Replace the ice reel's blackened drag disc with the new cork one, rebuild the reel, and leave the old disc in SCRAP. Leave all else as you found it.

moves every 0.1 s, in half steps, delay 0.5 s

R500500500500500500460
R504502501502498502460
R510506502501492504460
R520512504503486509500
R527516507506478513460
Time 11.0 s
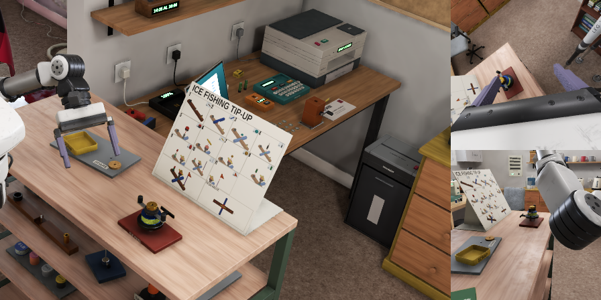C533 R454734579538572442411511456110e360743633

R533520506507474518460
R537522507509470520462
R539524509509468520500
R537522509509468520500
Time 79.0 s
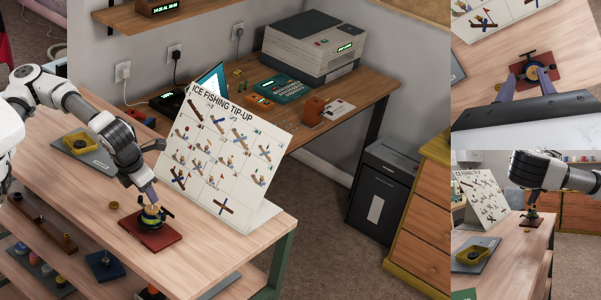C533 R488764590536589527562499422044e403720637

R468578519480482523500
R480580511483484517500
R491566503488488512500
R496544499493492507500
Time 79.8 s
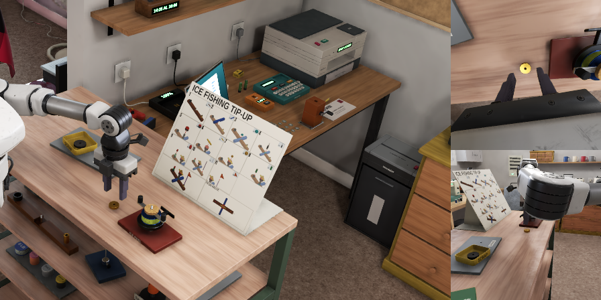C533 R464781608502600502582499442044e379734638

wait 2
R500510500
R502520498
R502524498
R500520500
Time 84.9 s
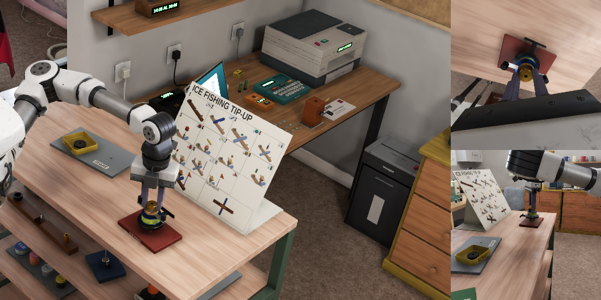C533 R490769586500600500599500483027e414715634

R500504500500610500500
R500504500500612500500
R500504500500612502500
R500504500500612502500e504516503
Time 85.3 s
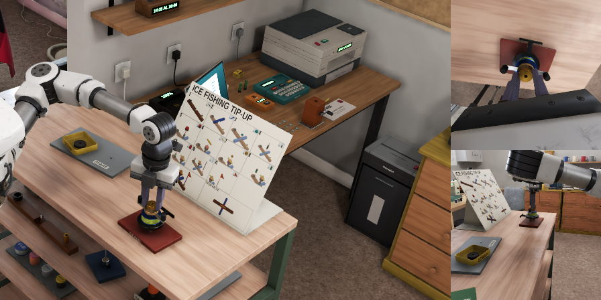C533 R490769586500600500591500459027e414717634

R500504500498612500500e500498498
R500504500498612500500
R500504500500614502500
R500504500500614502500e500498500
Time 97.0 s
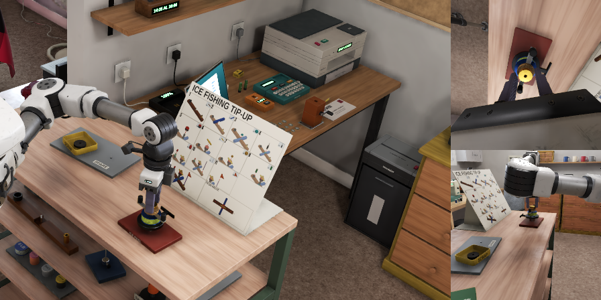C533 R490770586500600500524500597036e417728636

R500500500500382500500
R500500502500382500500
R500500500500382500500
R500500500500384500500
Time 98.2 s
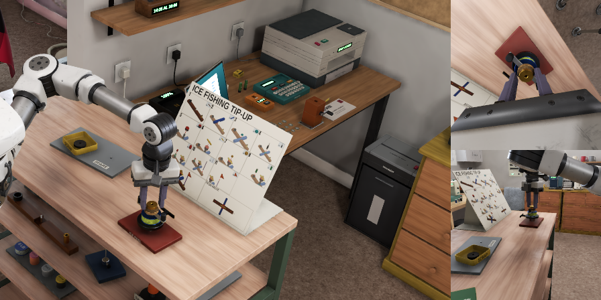C533 R490770586500600500405500470036e413710633

R500500500500382500500
R500500500500382500500e502508502
R500498502502382500500e500500500
R500500500502384500500e502504500
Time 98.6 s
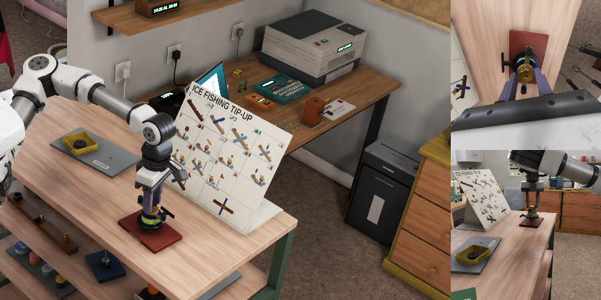C533 R490770586500600500468500405036e413710633

R500500500502384500500e502502500
R500500500500382500500e498494498
R500500500500382498500e500504502
R500500500502382500500
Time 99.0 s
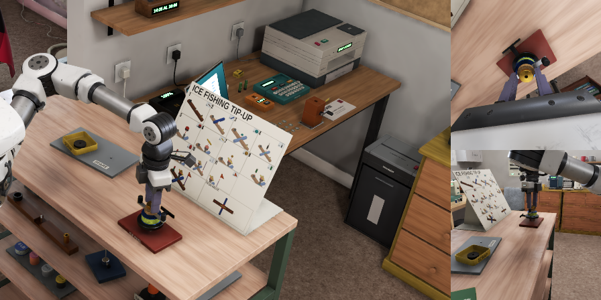C533 R490770586500600500548500412036e413710633

R500500500500392500500e499482494
R500500500500410500500
R498500500500440500500
R500500500500472500500
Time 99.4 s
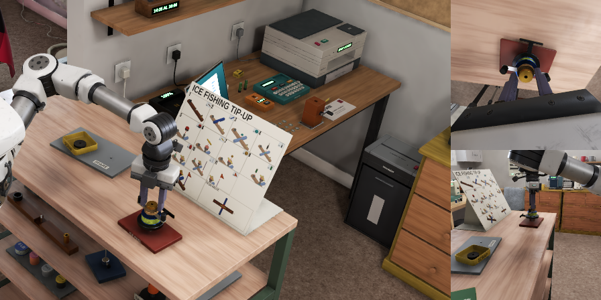C533 R490770586500600500597500477036e413710633

R500500500500492500500
hold
hold
R500500500500500500497
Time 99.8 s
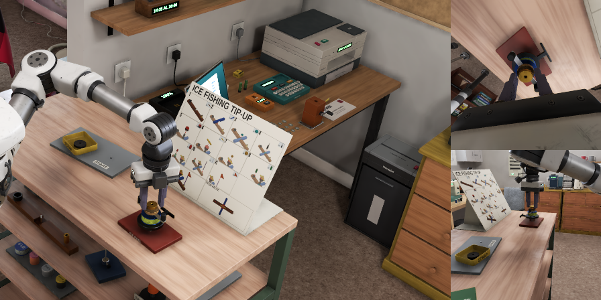C533 R490770586500600500589500545036e412707632

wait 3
R500500500500500500497
hold
R500500500500500500497
hold
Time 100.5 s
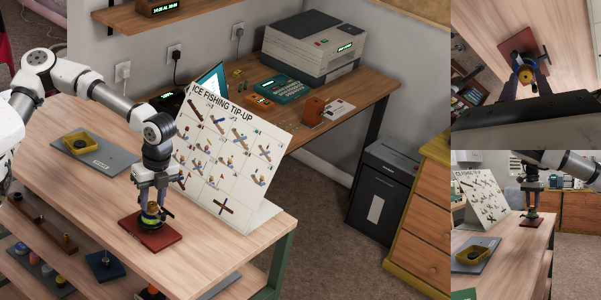C533 R490770586500600500586500552036e412705631

R502500500500500500497
hold
R500500500500516500500
R500500500500542500500
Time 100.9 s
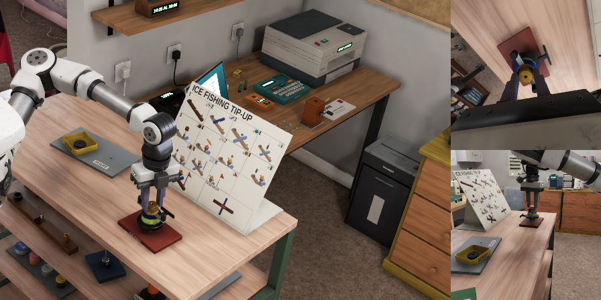C533 R490770586500600500586500552030e412705631

R500500500500572500500
R500500500500596500500e506540513
R500500500500610500500
R500500500500616500500
R500500500498618500500
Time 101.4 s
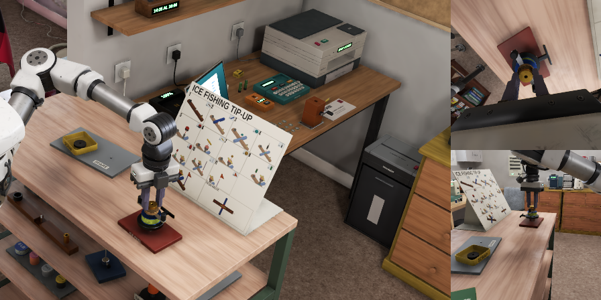C533 R490770586500600500586500551027e412706631

R500500500498618500500
R500500498500616500500
R500500498500616500500e511538506
R500500498500618500500
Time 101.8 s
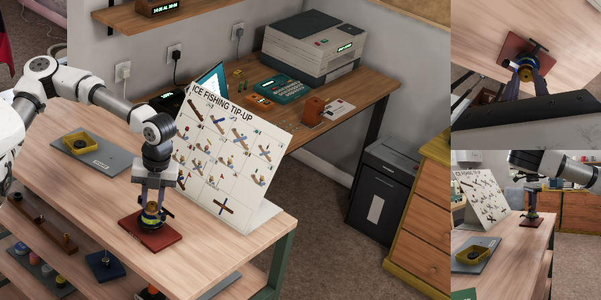C533 R490770586500600500599500489027e413713633

R500500498498618502500
R500500498498616502500e506516501
R500500498498616500500e498496500
R500500498498618500500
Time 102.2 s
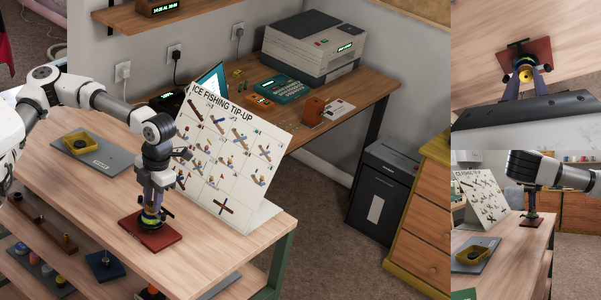C533 R490770586500600500559500419027e415719635

R500500498500618500500
R500500500500616500500e498496500
R500500498498616500500
R500500500498618502500e502506500
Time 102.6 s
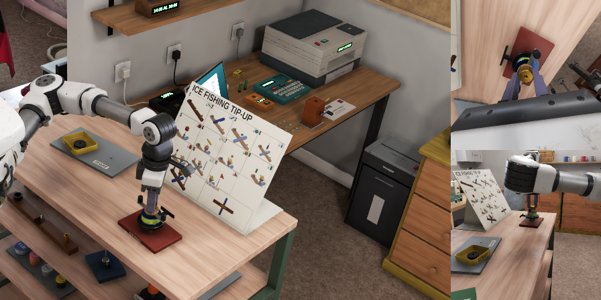C533 R490770586500600500480500402027e416725636

R500500500498618502500e498494500
R500500500500616500500
R500500500500616500500
R500500500500618500500e498494500
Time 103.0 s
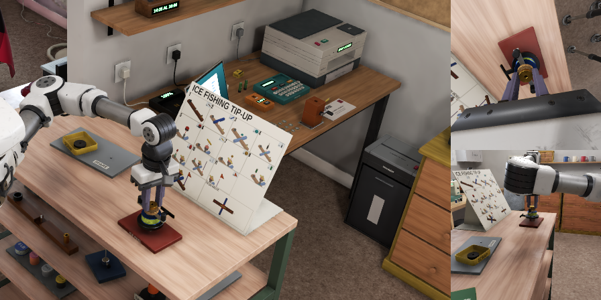C533 R490770586500600500414501449027e416726636

R500500500498618502500e496486499
R500500500500616502500
R500500500500616500500e502508500
R500500500500608500500e496488499
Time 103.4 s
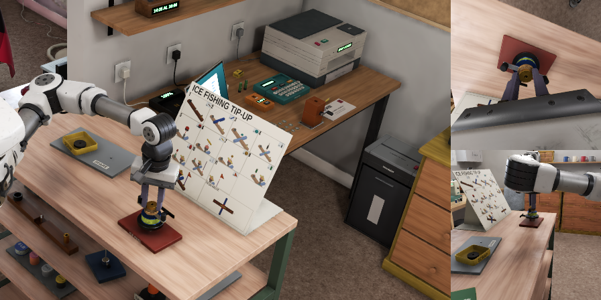C533 R490770586500600500404500529027e416725636

R500500500500590500500
R500500500500562500500
hold
R500500500500508500500
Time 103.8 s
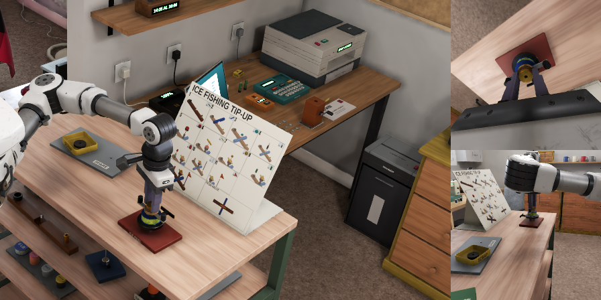C533 R490770586499600500456500590027e416725636

hold
hold
R500500500500500500509
hold
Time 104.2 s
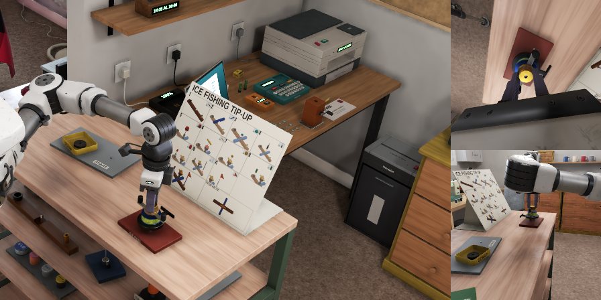C533 R490770586500600501518499598027e416725636

hold
hold
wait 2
R500500500500484500500
R502500498500458500500
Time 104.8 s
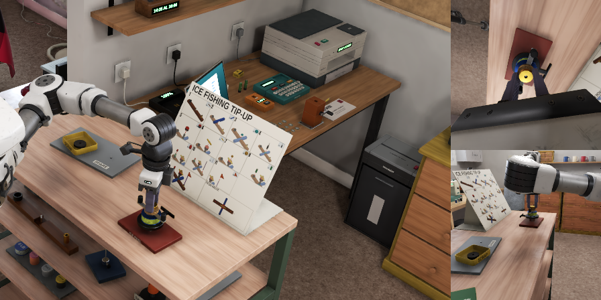C533 R490770586500600501522499598027e416725636

R502500498500428500500
R500500500500404500500
R498500502500390500500
R500500500500384500500
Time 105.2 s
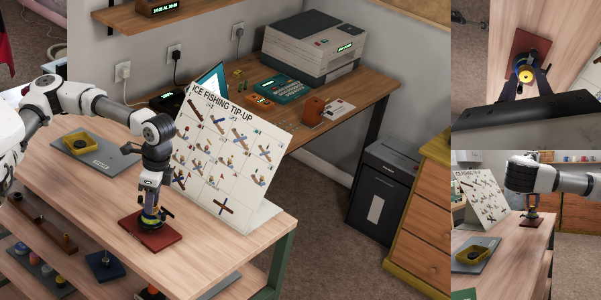C533 R490770586500600501522499598036e416725636

R500500500500382500500
R500500502500382500500
R500500500500384498500
R500500500502384498500e492454486
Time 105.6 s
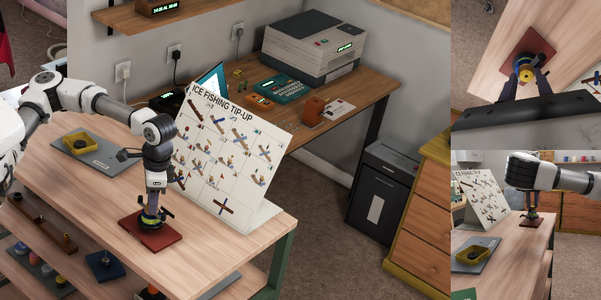C533 R490770586500600500486500599036e416722635

R500500500502384500500e497478493
R500500500500382500500e498494498
R500500500500384500500e500500500
R500500500500384500500e500504502
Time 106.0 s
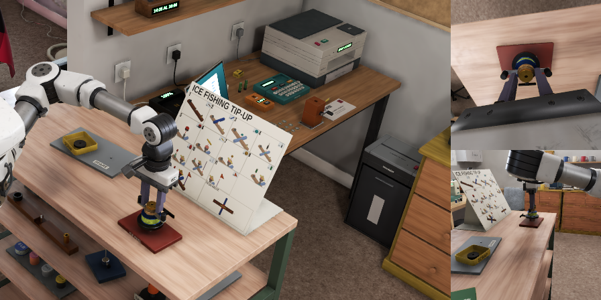C533 R490770586500600500413500549036e414715634

R500500500500384500500e498496500
R500500500500382498500e500506502
R500498500502382500500
R500500500500384500500e500506502
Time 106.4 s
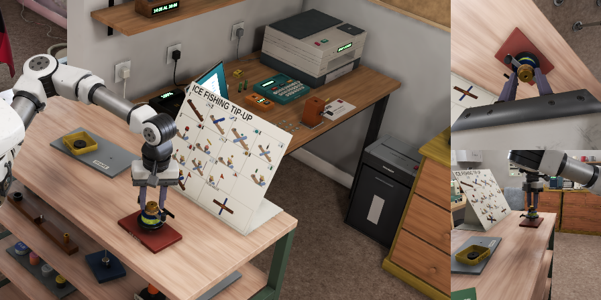C533 R490770586500600500402500479036e413710633

R500500500502384500500e500504502
R500502500500382500500e500506502
R500500500502382500500e502502500
R500500500502384500500
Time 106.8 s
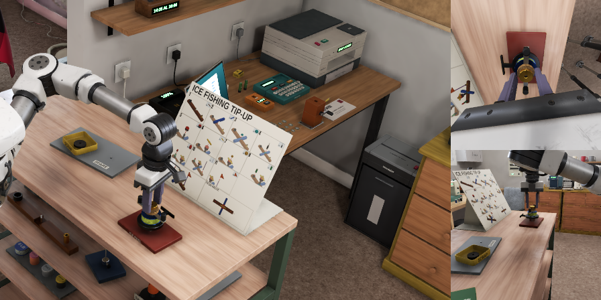C533 R490770586500600500450500414036e413710633

R500500500502384500500e502504500
R500498500500384498500e498500500
R500500500500384498500e499510504
R500500500502382500500e502500500
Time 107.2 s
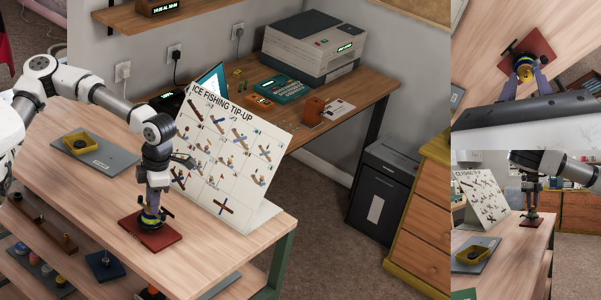C533 R490770586500600500530500405036e413710633

R500502500500392500500
R500500500500410500500
R500498500500440500500
R500500500500472500500
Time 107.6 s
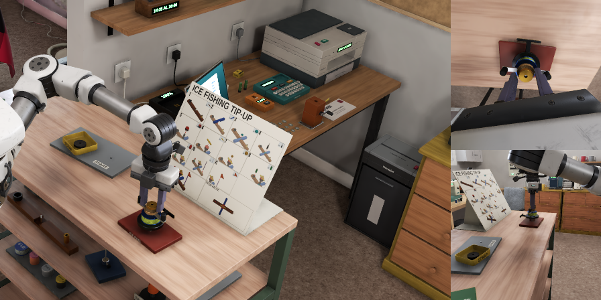C533 R490770586500600500594500467036e413711633

R500500500500492500500
R500500500
hold
R500500500500500500497
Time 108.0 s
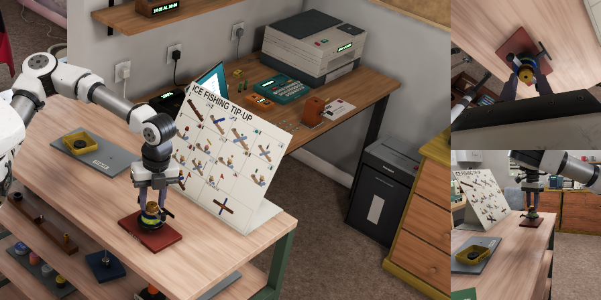C533 R490770586500600500592500540036e412708632

hold
R500500500
R500500500500502500497
hold
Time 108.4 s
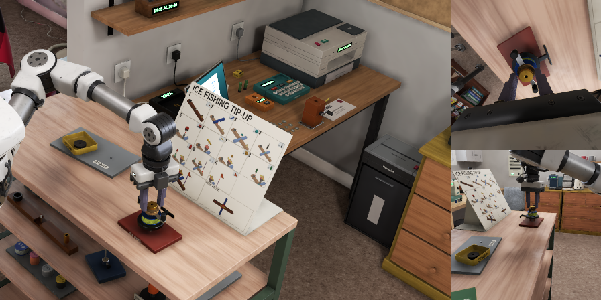C533 R490770586500600500586500552036e412706631

R500500500500500500497
hold
R500500500500500500497
hold
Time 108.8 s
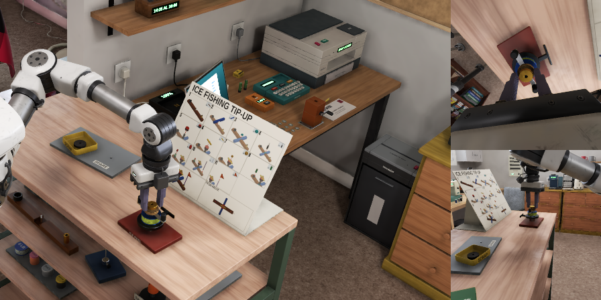C533 R490770586500600500586500552030e412706631

R500500500500500500497
R500500500500514500500
R500500500500540500500
R500500500500572500500
R500500500500598500500e506540513
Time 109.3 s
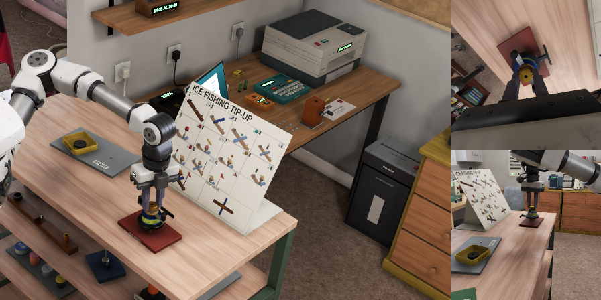C533 R490770586500600500586500551027e412706631

R500500500500612500500
R500500500498616502500
R502500500498616502500
R502500500500618500500
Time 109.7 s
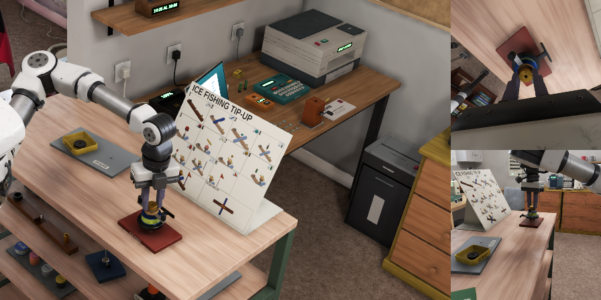C533 R490770586500600500594500535026e412708632

R502500500500618500500e509538508
R502500500500618500500
R502500498498616500500
R502500498498616500500
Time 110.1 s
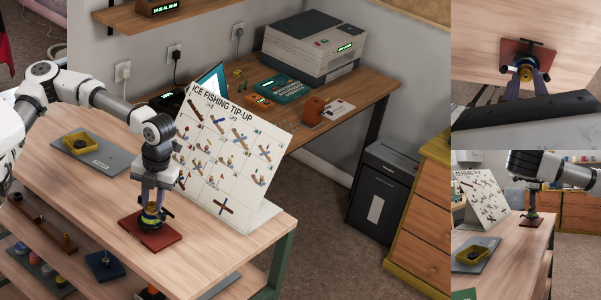C533 R490770586500600500591500458027e414715634

R502500498498616500500e500500500
R502500498498618500500
R502500498498618500500
R502500498498618502500e500498500
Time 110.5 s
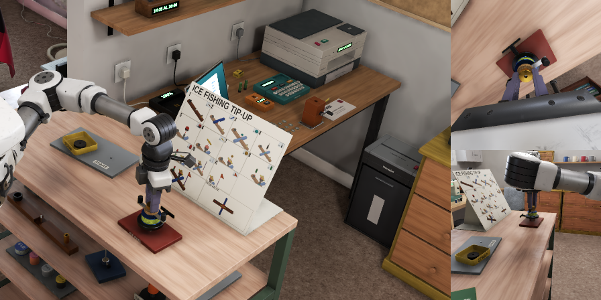C533 R490770586500600501530500405026e416723636

R500500498498618502500e498486498
R500500498498616500500
R500500498498616500500e502508500
R500500498498618502500e500496500
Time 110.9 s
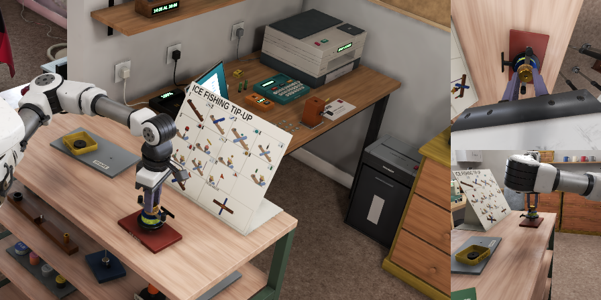C533 R490770586500600501450501413026e416725636

R500500498498618502500
R500500498498618502500
R500500498500618502500e502494498
R500500498500618500500e498486498
